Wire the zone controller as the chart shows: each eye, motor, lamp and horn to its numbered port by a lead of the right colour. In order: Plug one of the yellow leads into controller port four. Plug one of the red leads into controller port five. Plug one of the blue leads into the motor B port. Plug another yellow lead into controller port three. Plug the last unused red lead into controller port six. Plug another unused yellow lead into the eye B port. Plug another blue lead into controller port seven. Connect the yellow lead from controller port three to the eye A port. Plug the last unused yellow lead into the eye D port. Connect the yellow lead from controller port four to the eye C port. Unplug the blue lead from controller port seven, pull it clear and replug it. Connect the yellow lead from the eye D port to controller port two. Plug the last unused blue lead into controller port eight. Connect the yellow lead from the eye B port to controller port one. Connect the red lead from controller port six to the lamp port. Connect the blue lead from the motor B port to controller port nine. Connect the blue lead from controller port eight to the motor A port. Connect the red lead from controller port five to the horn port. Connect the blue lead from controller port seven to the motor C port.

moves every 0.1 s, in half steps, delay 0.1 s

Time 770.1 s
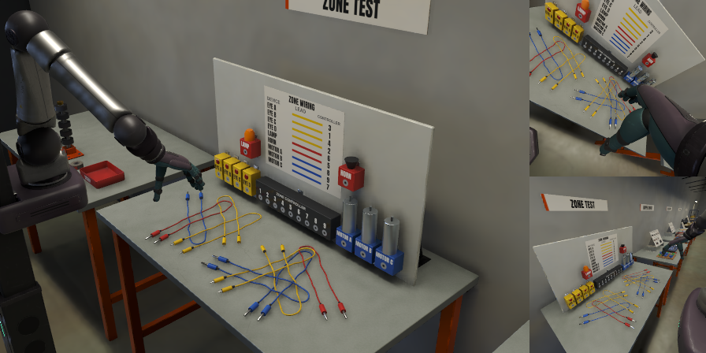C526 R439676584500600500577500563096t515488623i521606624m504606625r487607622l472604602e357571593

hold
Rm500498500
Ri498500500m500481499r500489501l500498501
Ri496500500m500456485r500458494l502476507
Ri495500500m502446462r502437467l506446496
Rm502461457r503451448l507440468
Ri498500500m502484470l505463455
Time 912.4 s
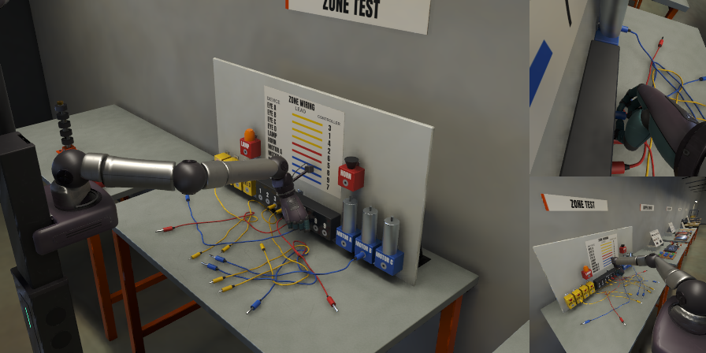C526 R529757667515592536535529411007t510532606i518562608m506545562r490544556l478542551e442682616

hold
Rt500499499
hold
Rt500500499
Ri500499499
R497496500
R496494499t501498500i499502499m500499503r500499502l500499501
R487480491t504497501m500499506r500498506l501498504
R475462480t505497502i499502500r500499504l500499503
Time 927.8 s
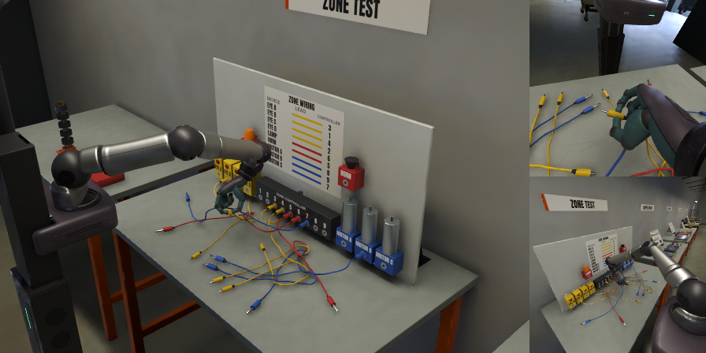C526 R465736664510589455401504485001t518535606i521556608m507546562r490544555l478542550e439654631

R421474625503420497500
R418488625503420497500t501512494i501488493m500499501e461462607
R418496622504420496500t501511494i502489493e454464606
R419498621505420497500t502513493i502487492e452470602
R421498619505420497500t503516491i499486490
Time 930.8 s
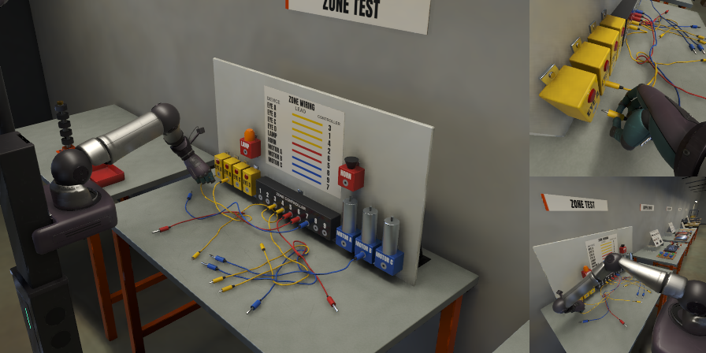C526 R439758759525589538560517422001t517534606i519556608m507545562r490543556l478542550e415662685

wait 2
R500496500
R503494503
R506492505500498503500
R509494505
R509496505
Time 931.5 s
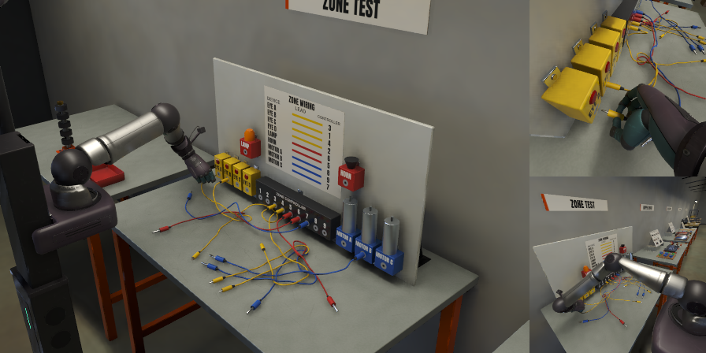C526 R440757760524589538560517422001t517534606i519556608m507546562r490543556l478542550e415663685

R509498505500500500500
R509498505
R509496505
R509496502
R506494502
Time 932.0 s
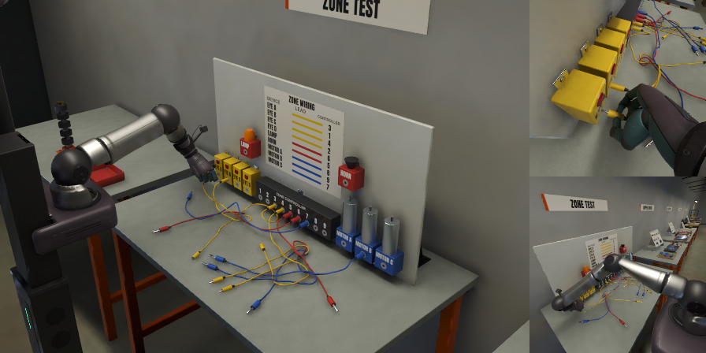C526 R442757762524589538560517422001t517534606i519556608m507546562r490543556l478542550e415664686

hold
R503496500
Rt503514492i503487492
Rt503516491i503485491
Rt503519489i503483489
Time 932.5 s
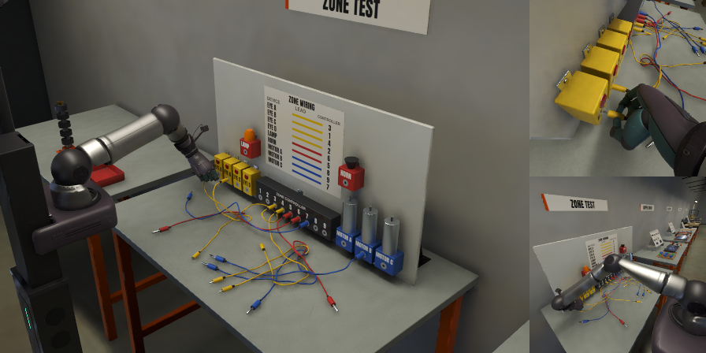C526 R442757762524589538560517422001t517535606i519556608m507546562r490543556l478542550e415664686

Rt504522486i505481486
R506496502t504523485i504479485
R509494505
R512494508
R515494510
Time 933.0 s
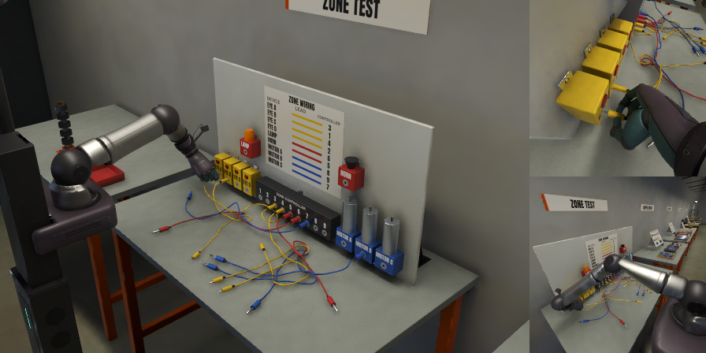C526 R443757763524589538560517422001t517535606i519556608m507546562r490543556l478542550e415664686

R513496509
R515496510
R518496513
R519496514
hold
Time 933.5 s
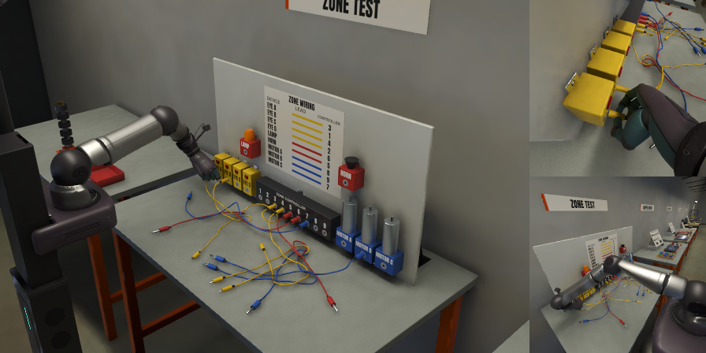C526 R444757764524590538560517422000t516536606i519556608m507546562r490543556l478542550e414666687

hold
hold
R504494501
R497494495t504517490i503483489
Rt501506497i501494497
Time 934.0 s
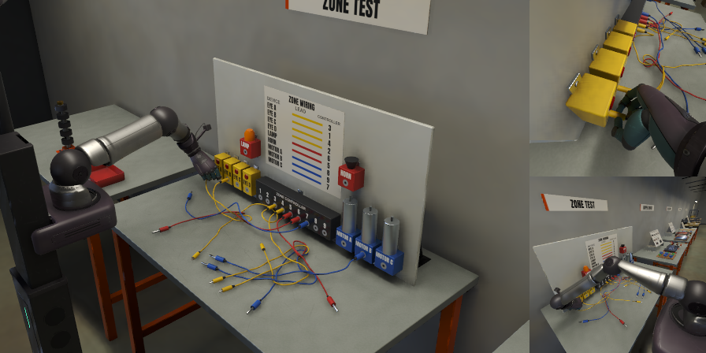C526 R444757764524589538560517422000t515536606i519556608m507546562r490543556l478542550e414666687

R497494495t500499500i500501500
Rt499497501i499503500
Rt500496500i500504499
R498498496
Rt501499499i500503500m500500501r500499501l500499501
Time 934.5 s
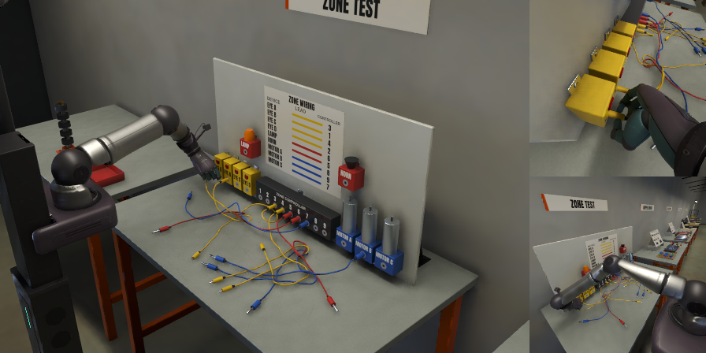C526 R444756764524589538560517422007t515531606i519561608m507546562r490543556l478542550e414665687

Rm500499505r500498503l500498503
Rt501501500m500499506r500497505l501498506
Rt502500501m500500506r500498506l501499504
Rm500500506
Rt501500500m500499505l500500502
